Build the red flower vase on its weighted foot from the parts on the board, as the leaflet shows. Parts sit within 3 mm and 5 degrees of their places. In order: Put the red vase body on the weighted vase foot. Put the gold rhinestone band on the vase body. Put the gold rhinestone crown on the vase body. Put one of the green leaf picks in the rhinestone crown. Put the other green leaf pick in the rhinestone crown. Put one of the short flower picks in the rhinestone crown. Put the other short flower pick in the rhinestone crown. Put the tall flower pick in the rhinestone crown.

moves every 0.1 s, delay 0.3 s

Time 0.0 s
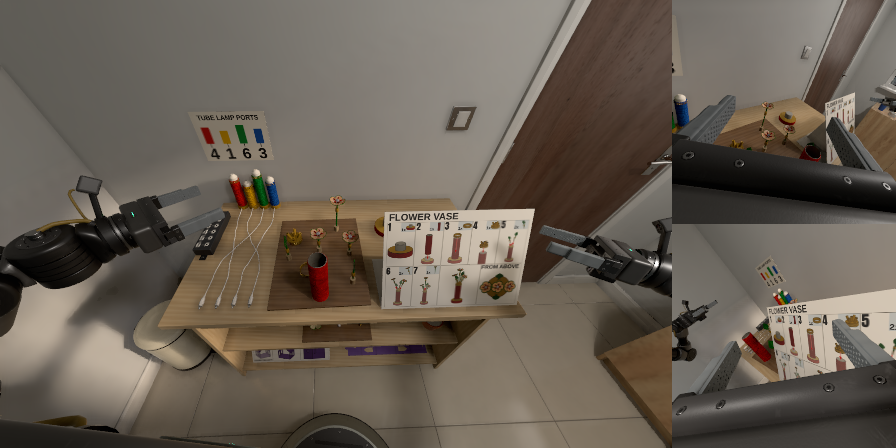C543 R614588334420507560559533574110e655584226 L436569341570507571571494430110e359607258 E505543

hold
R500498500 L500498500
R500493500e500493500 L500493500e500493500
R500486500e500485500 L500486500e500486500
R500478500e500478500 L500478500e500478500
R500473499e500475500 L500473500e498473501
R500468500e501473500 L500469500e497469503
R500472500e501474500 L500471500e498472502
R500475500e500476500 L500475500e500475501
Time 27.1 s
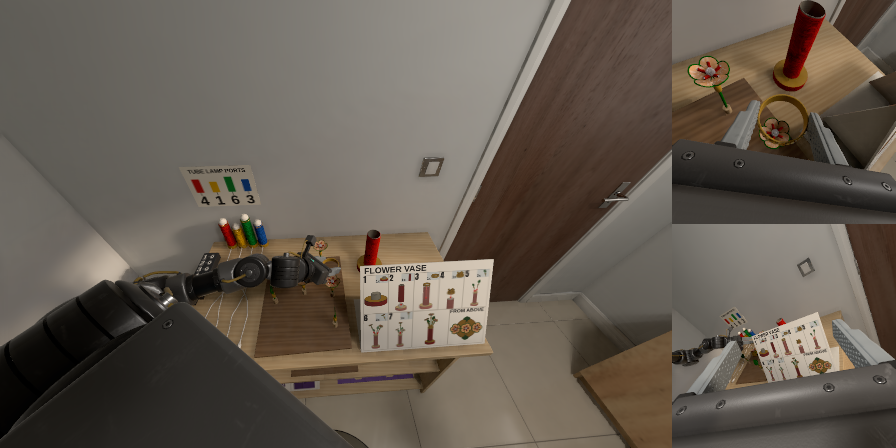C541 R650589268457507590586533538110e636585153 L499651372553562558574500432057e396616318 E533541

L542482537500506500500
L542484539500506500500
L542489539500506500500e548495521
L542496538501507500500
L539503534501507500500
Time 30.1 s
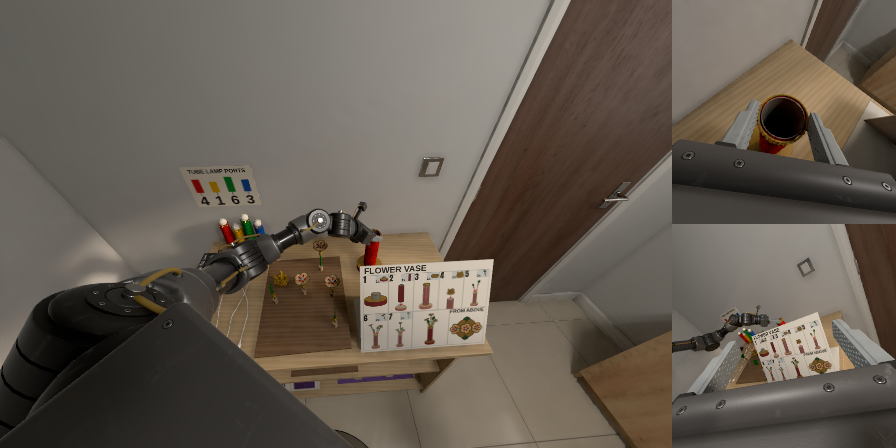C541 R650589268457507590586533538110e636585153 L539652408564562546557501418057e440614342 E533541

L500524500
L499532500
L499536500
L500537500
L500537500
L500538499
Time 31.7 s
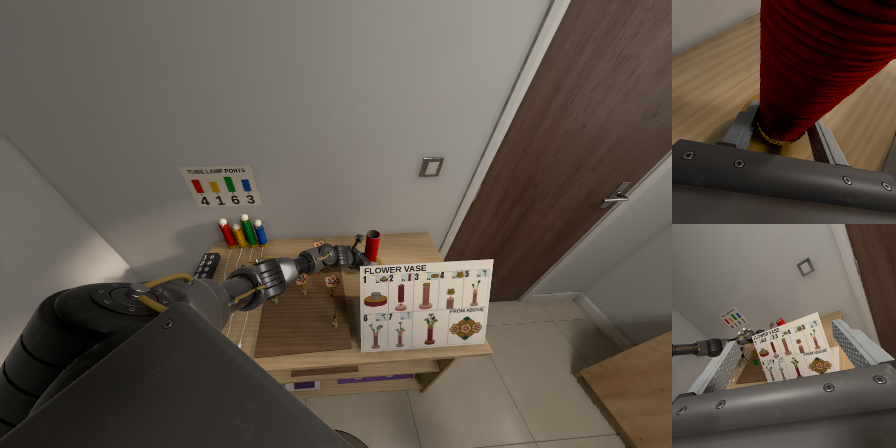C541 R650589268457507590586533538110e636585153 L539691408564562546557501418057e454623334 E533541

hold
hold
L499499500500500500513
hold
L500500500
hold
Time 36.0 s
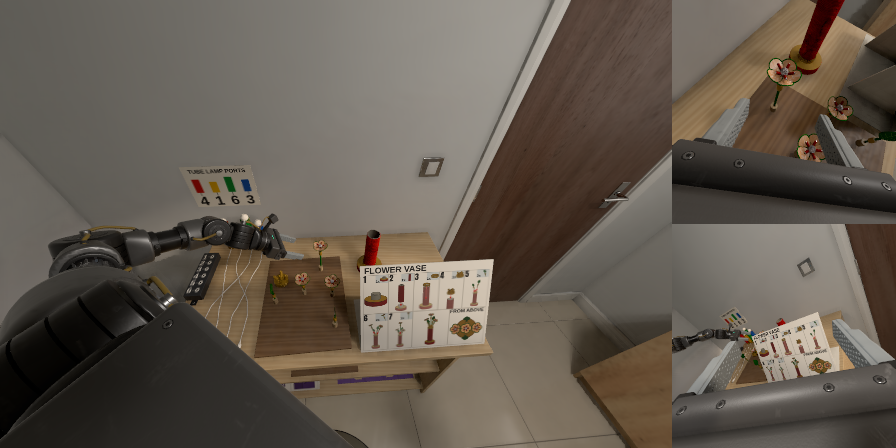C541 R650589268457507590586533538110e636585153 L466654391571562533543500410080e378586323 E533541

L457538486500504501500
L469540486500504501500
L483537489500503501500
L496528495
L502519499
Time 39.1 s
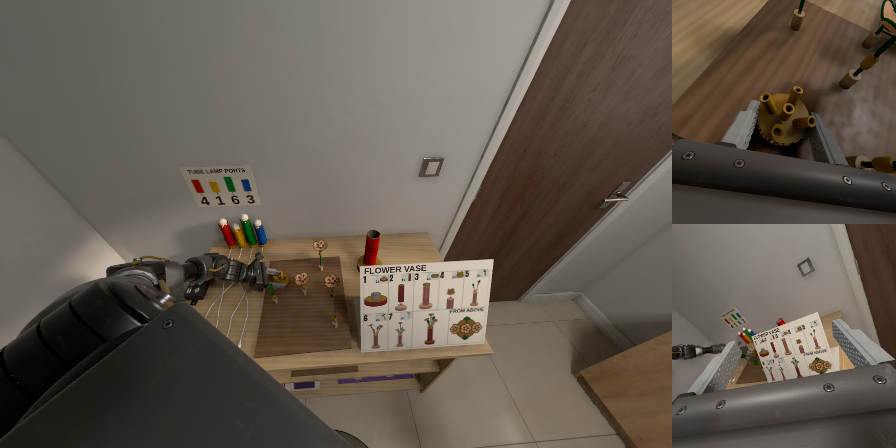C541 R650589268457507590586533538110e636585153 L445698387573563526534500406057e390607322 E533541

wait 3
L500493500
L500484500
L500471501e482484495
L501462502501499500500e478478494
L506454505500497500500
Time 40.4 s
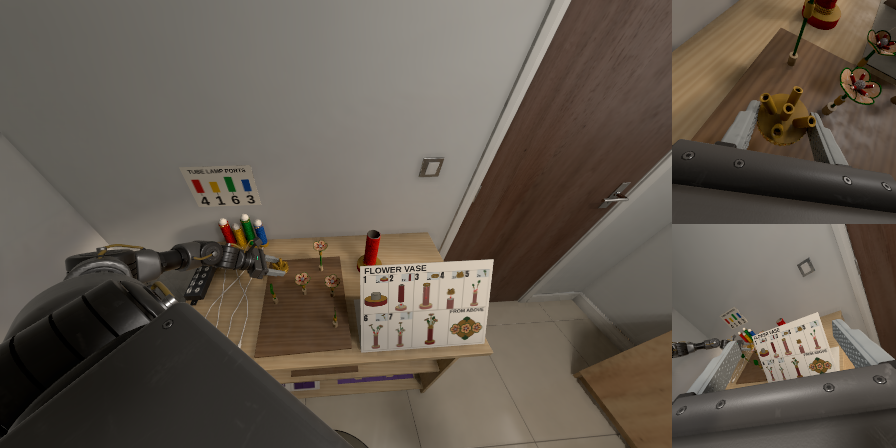C541 R650589268457507590586533538110e636585153 L448677390571563530539500408057e381596320 E533541

L544457512500491500500
L547460511500491500500
L550465511500491500500
L552467511500491500500
L554471510499491500500
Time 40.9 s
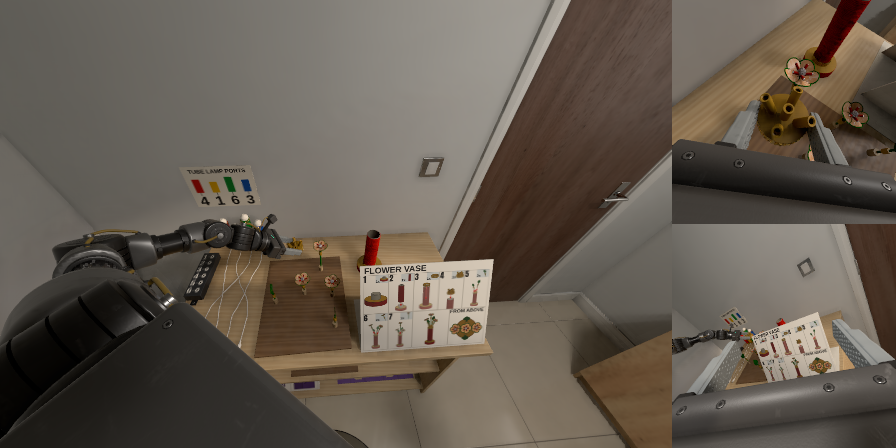C541 R650589268457507590586533538110e636585153 L466655396566563541552500415057e379589323 E533541

L555473510499491500500
L558477509500491500500
L559480510500490500500
L560485510500490500500
L559489511500490500500
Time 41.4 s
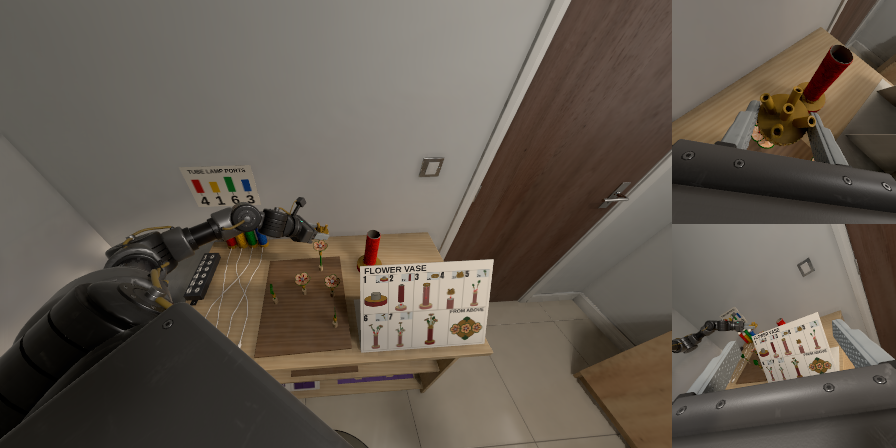C541 R650589268457507590586533538110e636585153 L490641400560563550564499423057e393598332 E533541

L560494511500490500500
L559499511500489500500
L558507512500488500500
L553514512500489501500
L540522510500491501500
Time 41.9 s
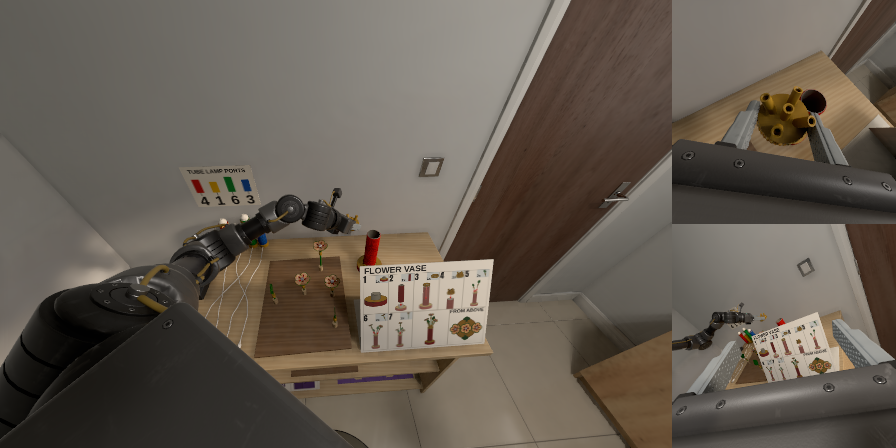C541 R650589268457507590586533538110e636585153 L515635405552563558575500433057e421607343 E533541

L525526507501493500500
L511525503
L502519501
L498511501
hold
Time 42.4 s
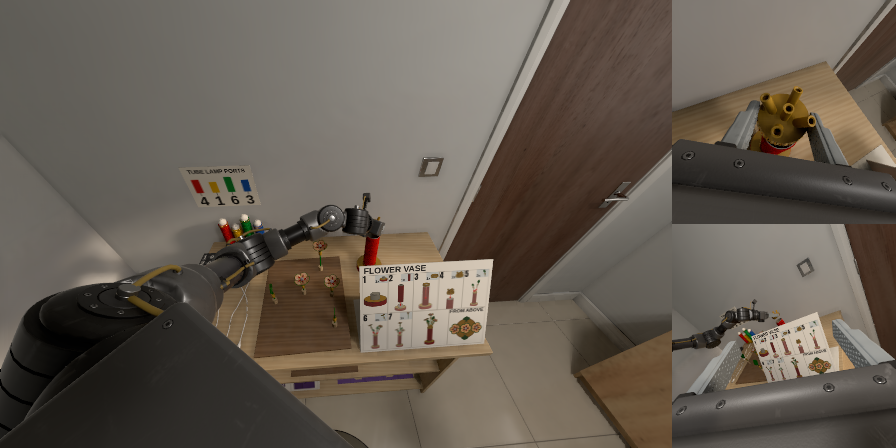C541 R650589268457507590586533538110e635585153 L538643410541564565585500447057e445611345 E533541

hold
hold
hold
L499500499
L499501497
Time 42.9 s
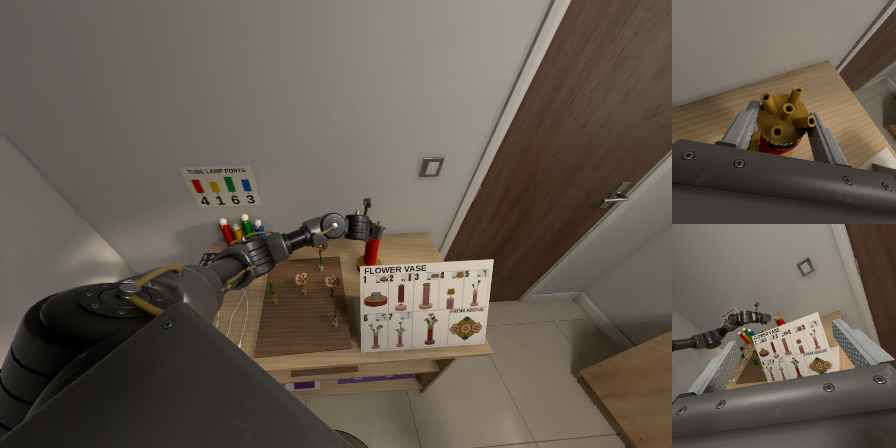C541 R650589268457507590586533538110e636585153 L539647410541563566585500447057e446612344 E533541

L499501496
L499502495
L499503496
L499504497
L500505498
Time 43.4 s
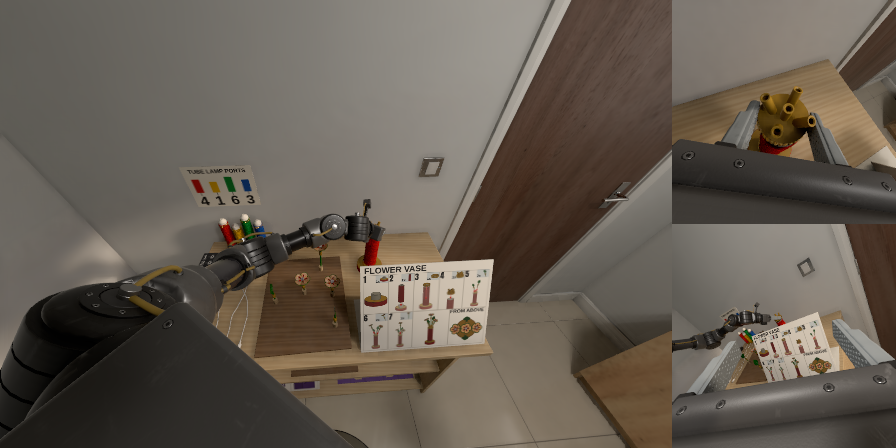C541 R650589268457507590586533538110e636585153 L538647409541563566585500447057e445612344 E533541

L500505499
L500506500
L500506500
L500506500
L500505500
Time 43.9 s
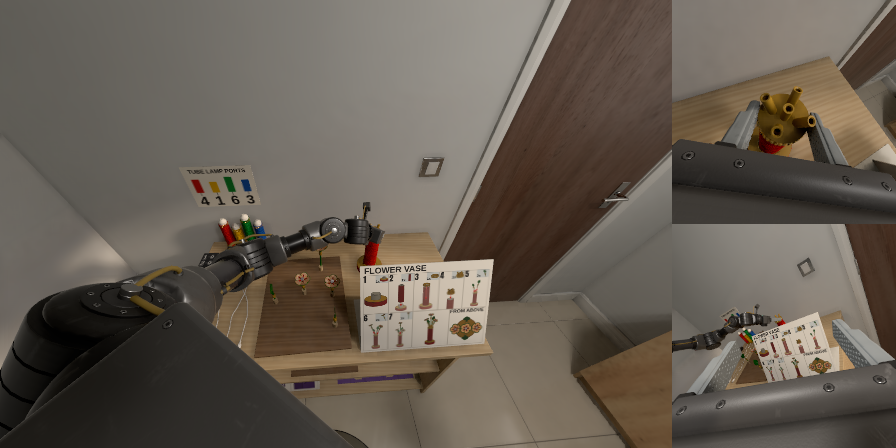C541 R650589268457507590586533538110e636585153 L538649408541563566585500447057e445613343 E533541

L500503500
hold
hold
hold
L500500500500500500513
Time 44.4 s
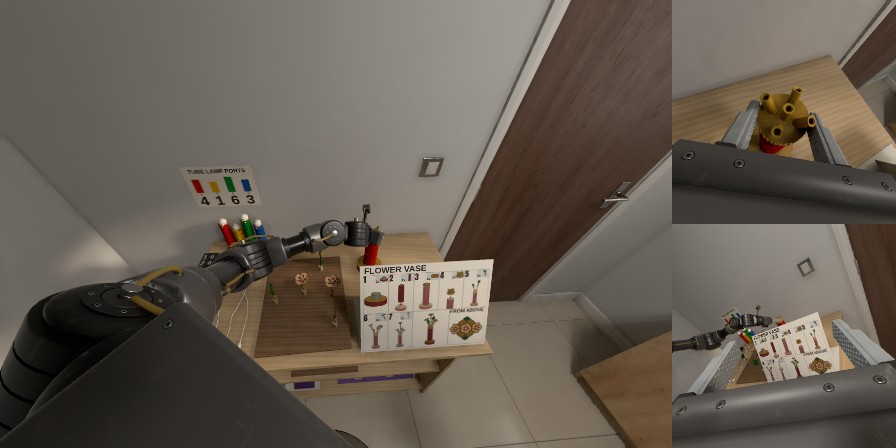C541 R650589268457507590586533538110e636585153 L538652408541563566585500447057e445613343 E533541

hold
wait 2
L498498498
L496495495
L493491490e492504497
L491487486
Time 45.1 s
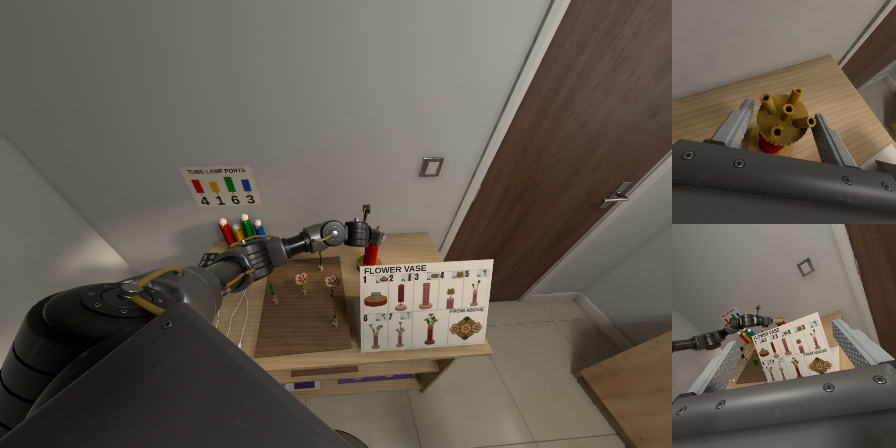C541 R650589268457507590586533538110e636585153 L538652408541563566585500447070e445613343 E533541

L489484484500500500515
L489482484
L490486485
L493490489
L496494494
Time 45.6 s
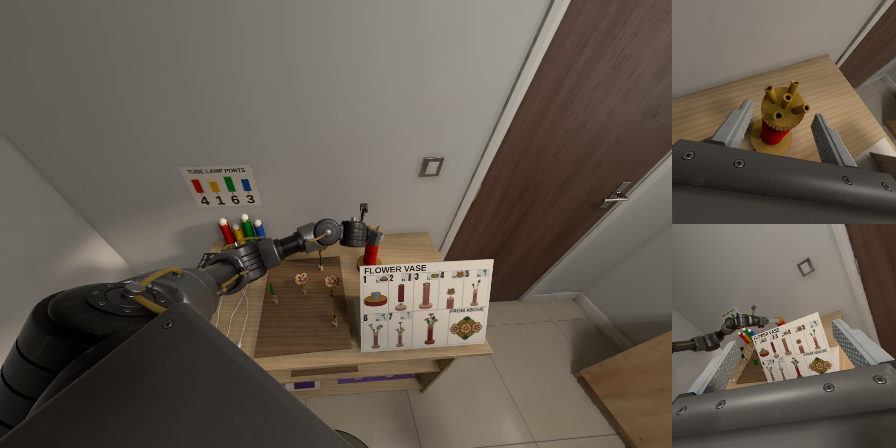C541 R650589268457507590586533538110e636585153 L535646403541563566585500447075e441614342 E533541

hold
hold
hold
L493501499500500500460
L483503497501500500460
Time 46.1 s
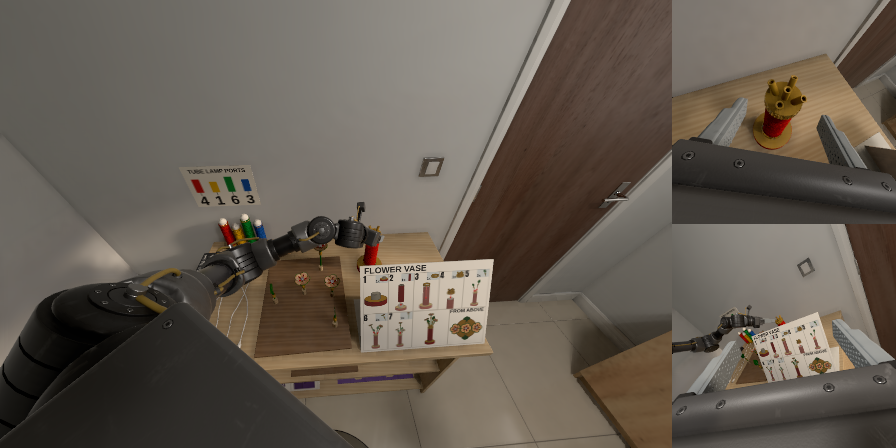C541 R650589268457507590586533538110e636585153 L532642399541563566585500447085e438615341 E533541

L467506495503499499460
L455509492505499499471
L445512486506499498500
L443512480505500498500
L446513473504500497500
L449513468503499497500e446491473
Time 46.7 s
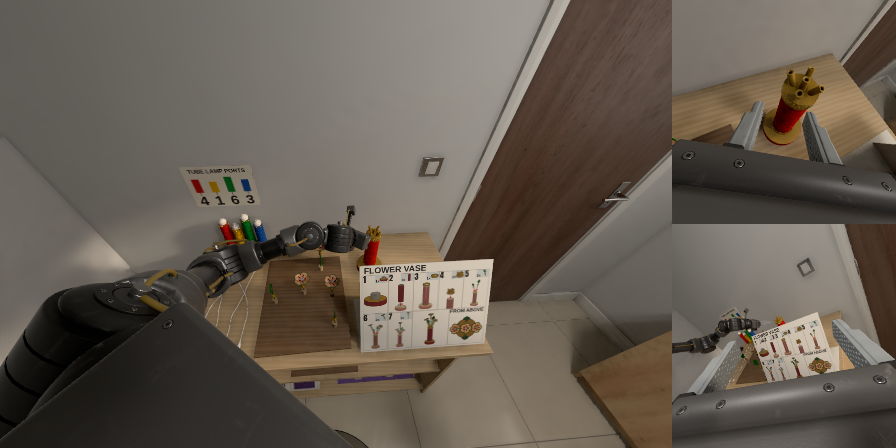C541 R650589268457507590586533538110e635585153 L522644397541561568585501448041e426614339 E533541

L453515462e453494470
L457515458501499498500
L462517454500499498500
L466518451499499497500
L471520448498499498500
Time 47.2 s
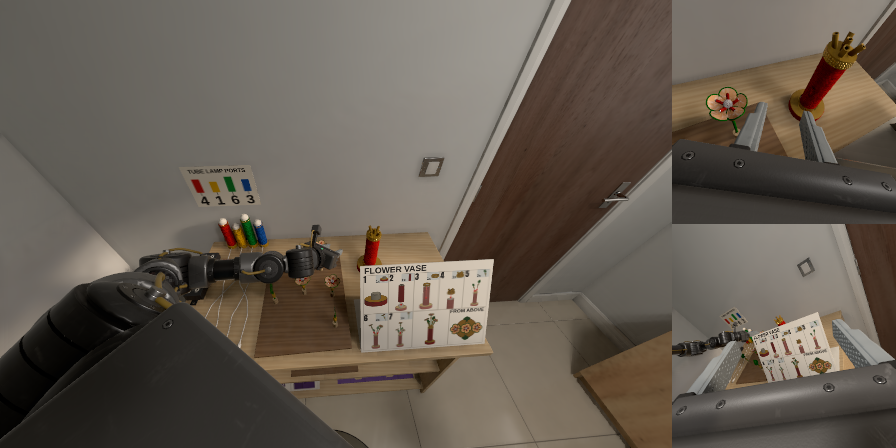C541 R650589268457507590586533538110e636585153 L497651384542555572586501449040e399609328 E533541

L477522445497499499500
L485525443497500500500
L491527443497500500500
L500530444497500501500
L508532447496500502500
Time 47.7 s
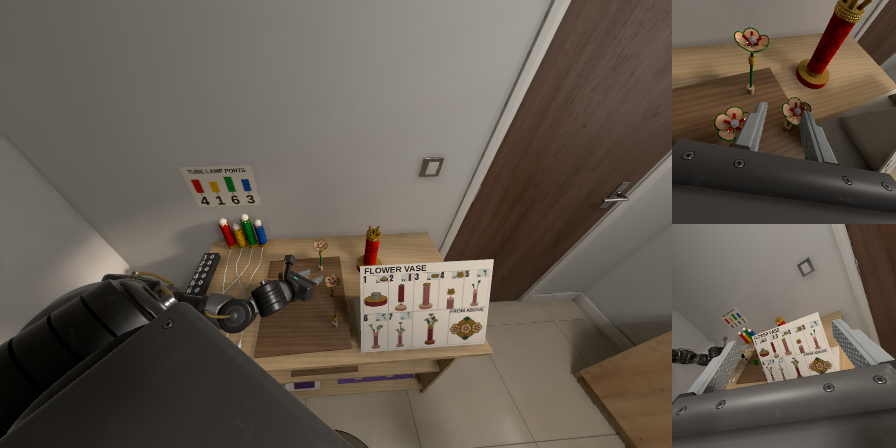C541 R650589268457507590586533538110e636585153 L483658364544555571586497449040e386611312 E533541

L519535452497500504500
L525535460497500505500
L529534473498500506500
L526529488499501505500
L520522500
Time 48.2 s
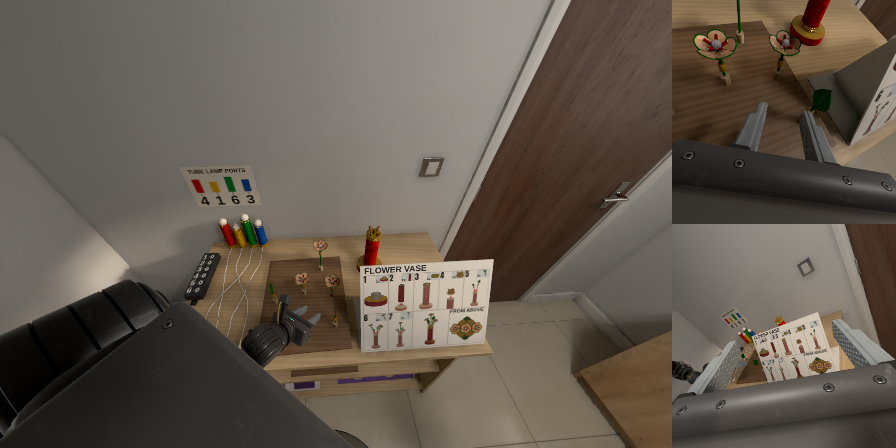C541 R650589268457507590586533538110e636585153 L483673336543560567586496449040e390626291 E533541

L511514505499500501500
L504507506
hold
hold
hold
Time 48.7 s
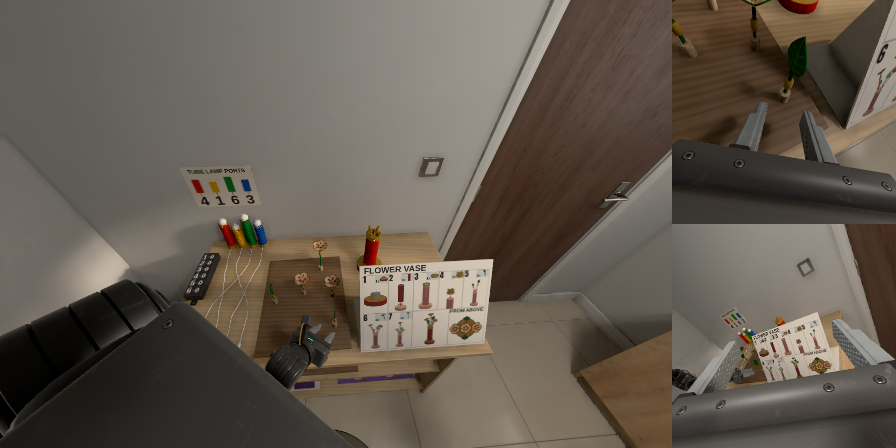C541 R650589268457507590586533538110e636585153 L493685330539564566586500449040e403637282 E533541

hold
L503502504
L505504509
L510506516e508501516
L512507520500500500484
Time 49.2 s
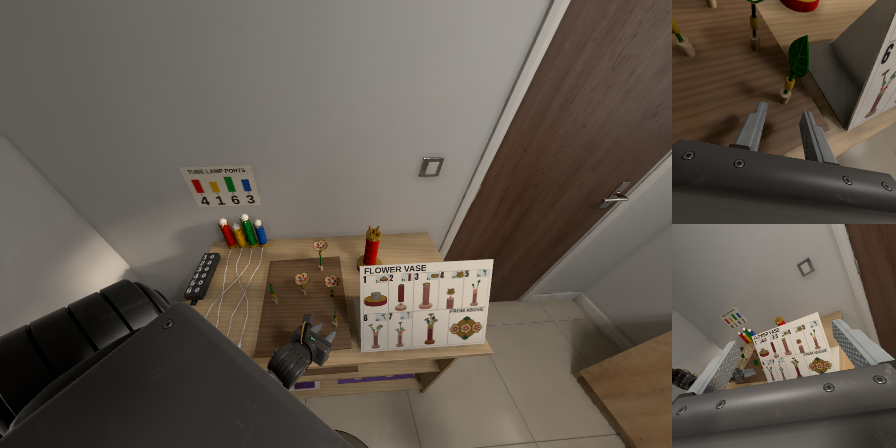C541 R650589268457507590586533538110e636585153 L493686331539564566586500449040e403637283 E533541

L513507521
L512506519
L509504515
L506502511
L503501505
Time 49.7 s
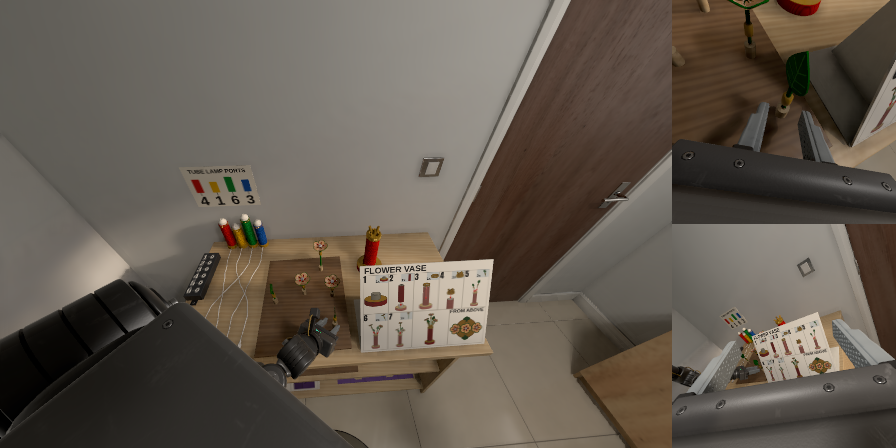C541 R650589268457507590586533538110e636585153 L498689338539564566586500449029e407637289 E533541

hold
hold
L500500500500500500476
hold
hold
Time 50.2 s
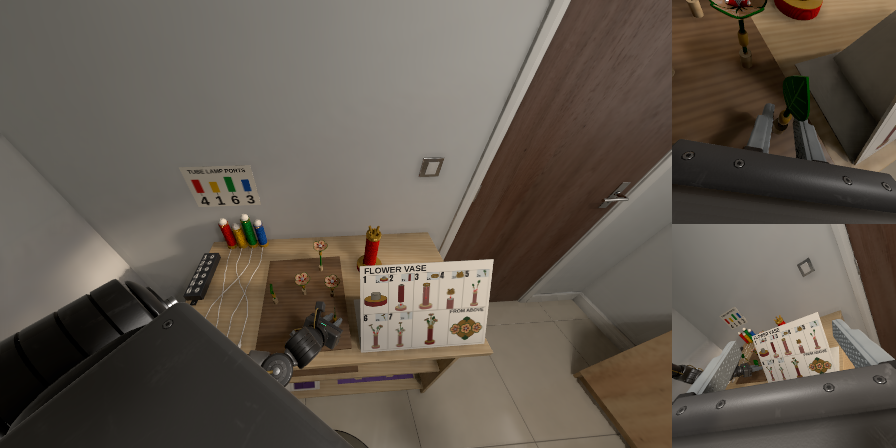C541 R650589268457507590586533538110e636585153 L501690342539564566586500449024e409638292 E533541

hold
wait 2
L500496500
L500492500
L500489500
L500488500
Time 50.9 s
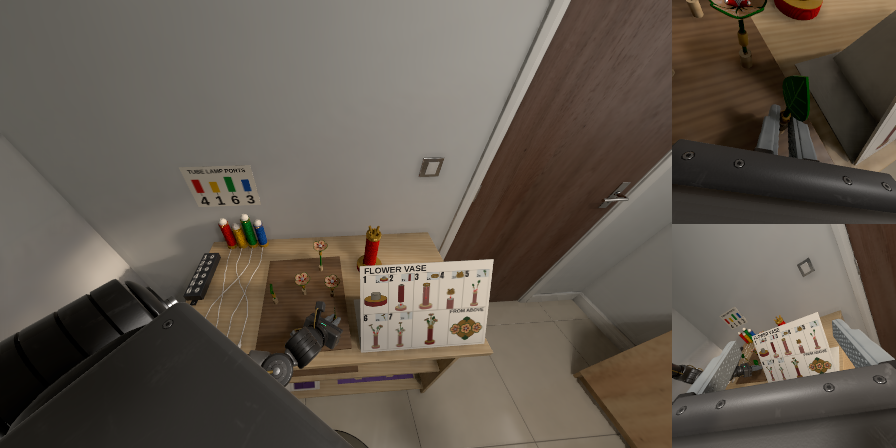C541 R650589268457507590586533538110e636585153 L501690342539564566586500449011e409638292 E533541

L500487500
L500485501500501500500
L500478505501503500500
L500469511501506500500
L501461522502511501500
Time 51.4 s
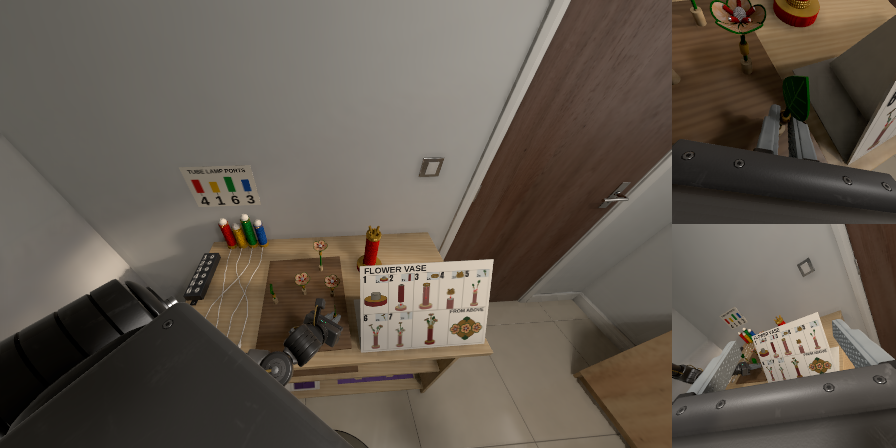C541 R650589268457507590586533538110e636585153 L501686342539564566586500449011e409637292 E533541

L503457531503516502500
L506454537505519503500
L508455537505520504500
L512456535504520505500
L515457535504519506500
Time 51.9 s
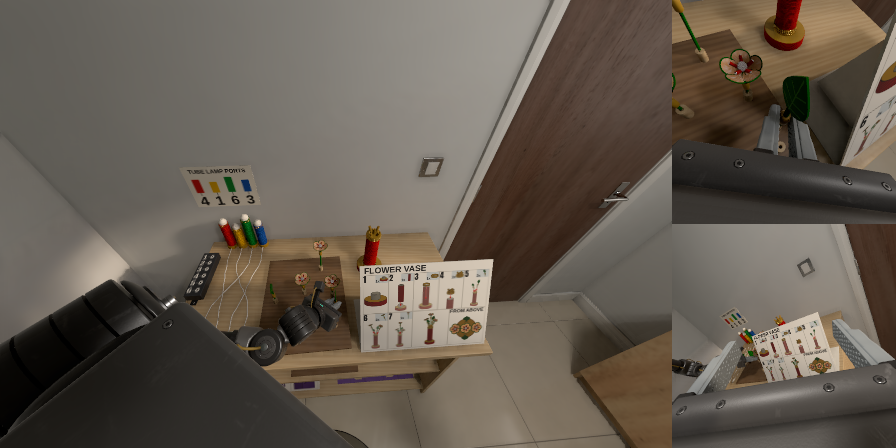C541 R650589268457507590586533538110e636585154 L501673348545563563581502441011e402629305 E533541

L520459535504519508500
L524462536504518509500
L529465536504518510500
L534468535503517510500
L539472534503515510500
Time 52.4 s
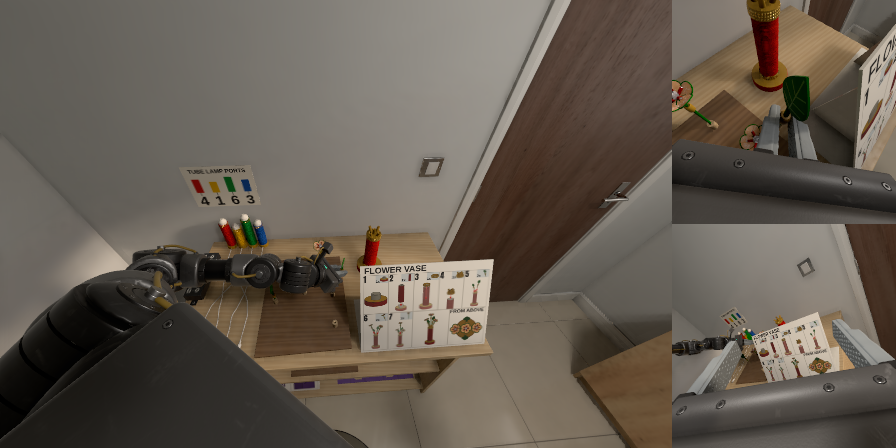C541 R650589268457507590586533538110e636585153 L508650366559562552556515419011e399605332 E533541

L542475533503514510500
L545479531503513510500
L546482530503513510500
L547486529502512510500
L545490527502510509500
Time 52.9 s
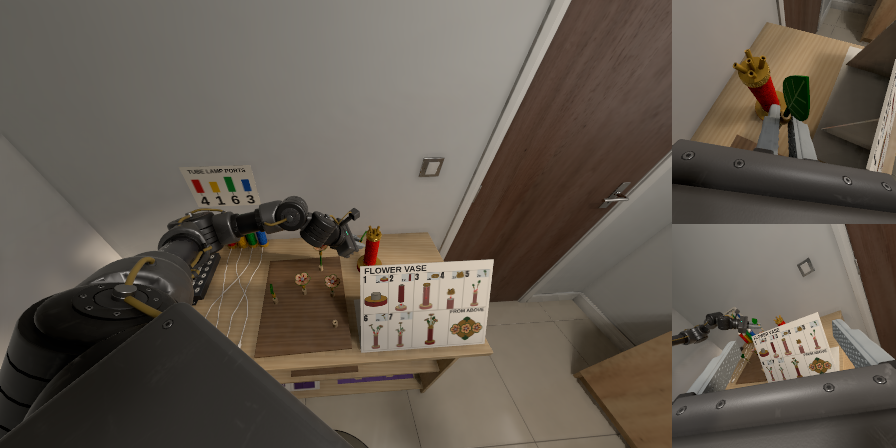C541 R650589268457507590586533538110e636585153 L524636382561569540530527408011e419594349 E533541

L535499523501508507500
L523507519501506505500
L508513513
L500512508
L496508503
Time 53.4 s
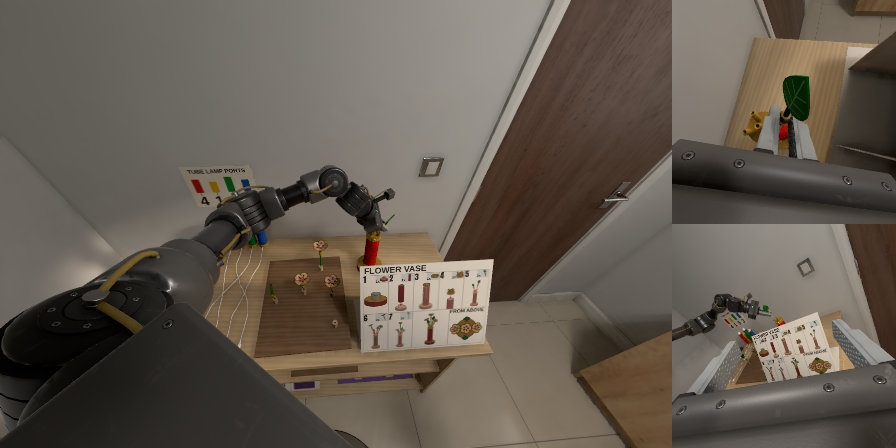C541 R650589268457507590586533538110e636585153 L545630395556577531508533406011e447586358 E533541

hold
hold
hold
hold
hold
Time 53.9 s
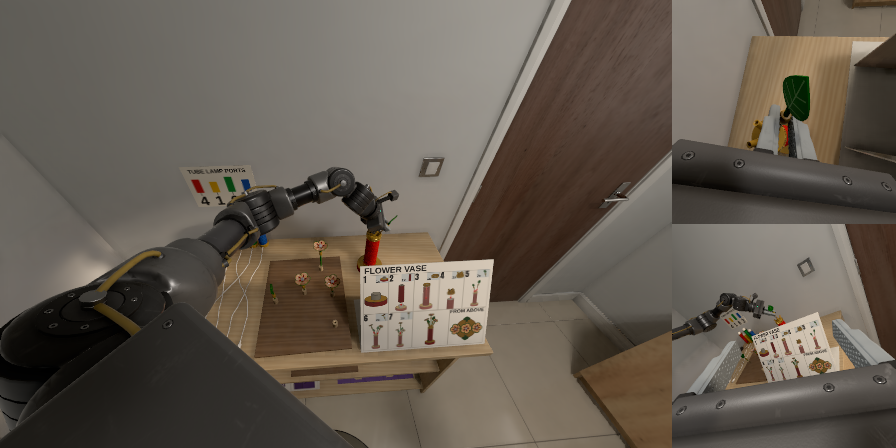C541 R650589268457507590586533538110e636585153 L547635399556578530504533406011e450586358 E533541

L499501501
L499503502
L499505502
L499505502
L499505502
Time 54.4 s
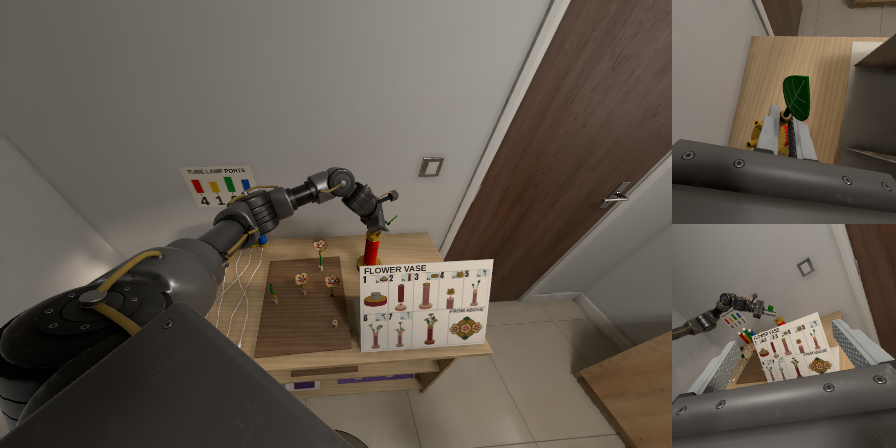C541 R650589268457507590586533538110e636585153 L547635399556578530504533406011e450586358 E533541

L498506502
L498506502
L497508502
L498506502
L498506502
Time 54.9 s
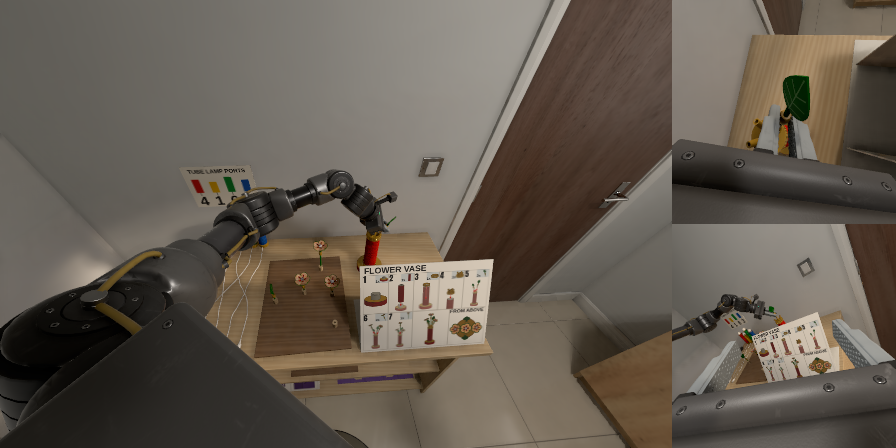C541 R650589268457507590586533538110e636585153 L546637400556577530505533406011e450587358 E533541

L498505502
L498504501
L499503501
hold
L500501501
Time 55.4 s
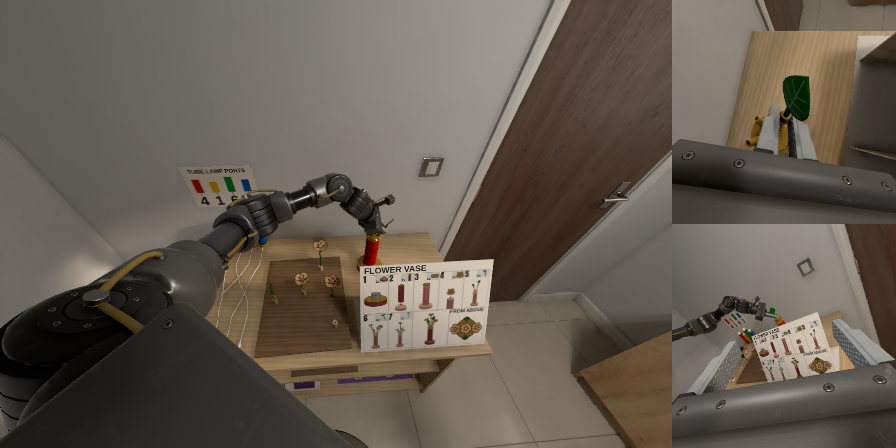C541 R650589268457507590586533538110e636585153 L545640401556578530505533406011e449588357 E533541

L500500500
hold
L500500500500500500512
hold
L500500500
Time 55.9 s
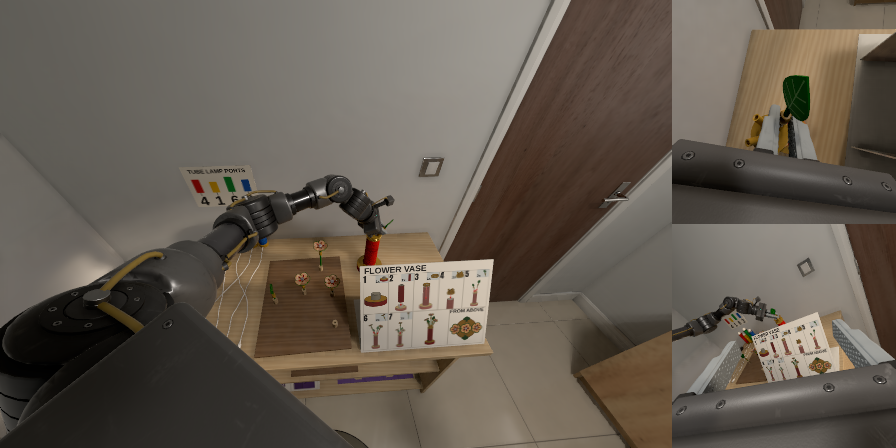C541 R650589268457507590586533538110e636585153 L545641401556578530504533406011e449589357 E533541

hold
L499498499
L495494498
L492488496500500500515
L487482493
L485479491
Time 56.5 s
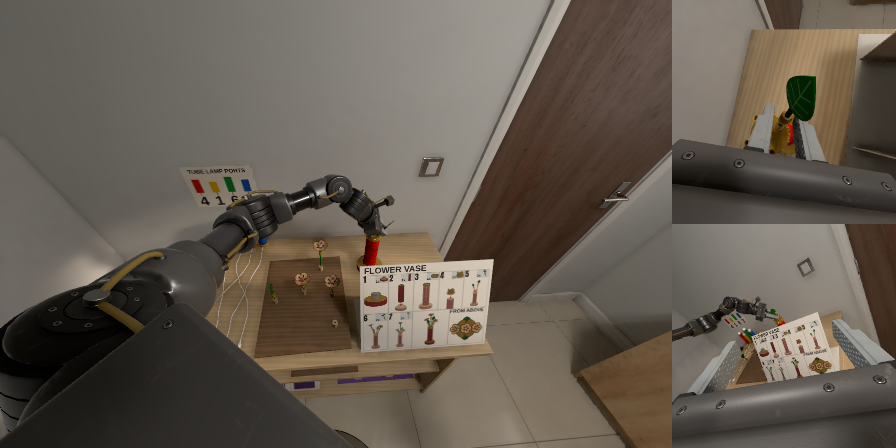C541 R650589268457507590586533538110e636585153 L545641401555578530504533406023e449589357 E533541

L486482493
L490487494500500500500
L495493497
L498497499
hold
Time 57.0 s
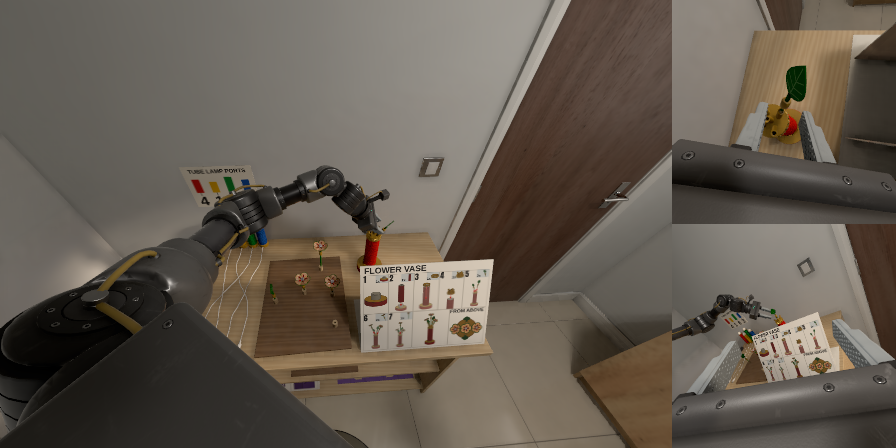C541 R650589268457507590586533538110e636585153 L539633398555578530505533406038e443586358 E533541

hold
hold
L494497497
L486495492500499499500
L472500486500495497500
L461508480500491494500
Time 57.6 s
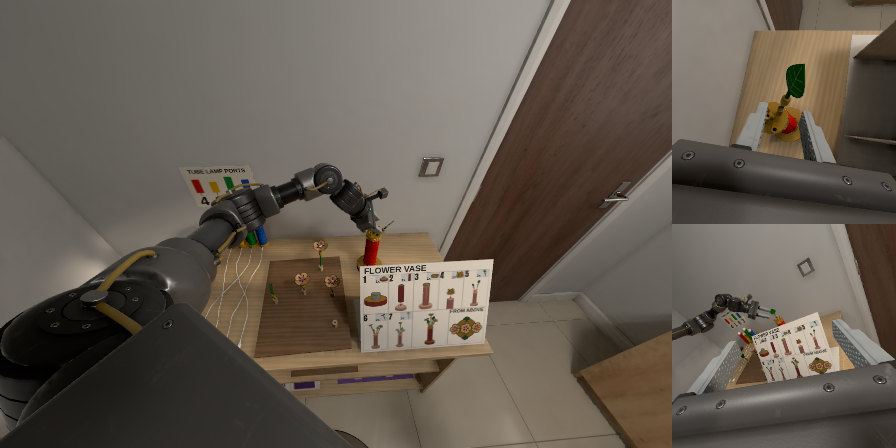C541 R650589268457507590586533538110e636585153 L538632398555578530505533406038e442585358 E533541

L452515475500487492500
L449518472499485491500
L449520471498484491500
L451521470498484492500
L452522469498483492500
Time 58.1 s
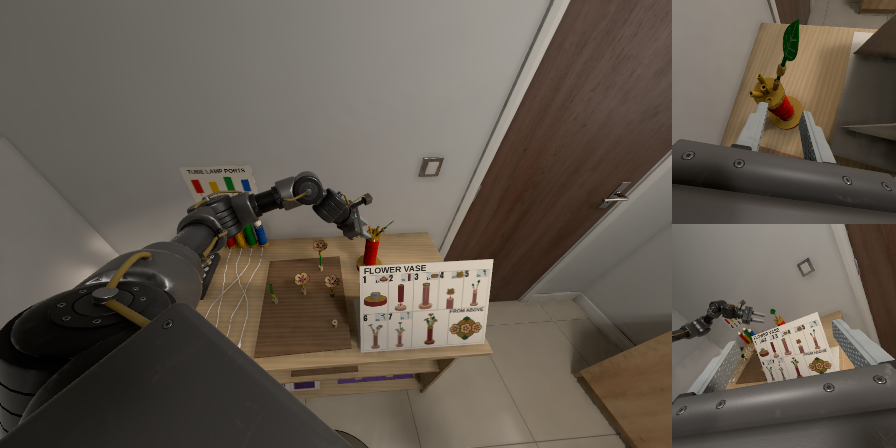C541 R650589268457507590586533538110e635585153 L527633392556575535513533407038e425588354 E533541

L452522468497483493500
L451522468497483493500
L451523468497483493500
L452524467497483493500
L452525468497482494500
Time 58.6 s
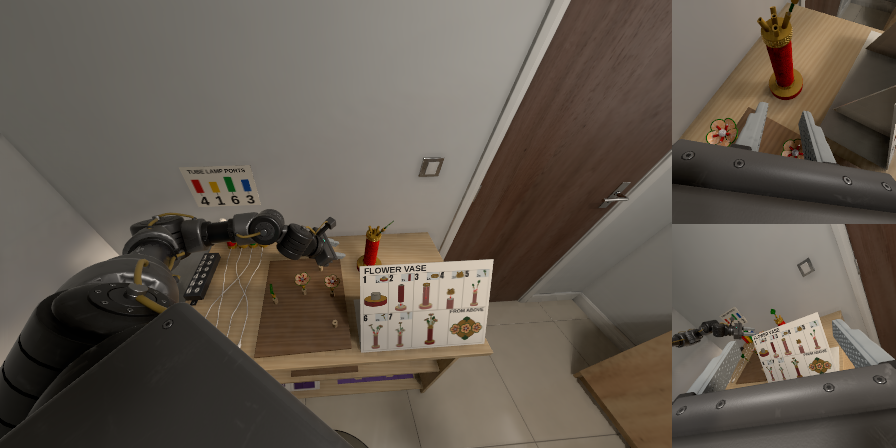C541 R650589268457507590586533538110e636585153 L502643377555568549545526414038e398592340 E533541

L452526469497482494500
L451528470497481495500
L450529473497481495500e484518462
L450532475498480495500e488521463
L449535478498479495500
